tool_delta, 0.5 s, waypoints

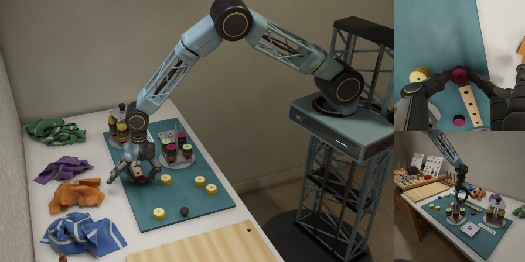R -212 1059 1292, -1 100 1, -100 -1 -1, 35, tips 0 -30 176, 30 118 162, 0 28 178, -30 113 166. Camera 1104, 0 55 84, 100 0 0

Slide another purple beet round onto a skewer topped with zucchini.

R454480422500502464485t500507498i500485510m500490497r500496503
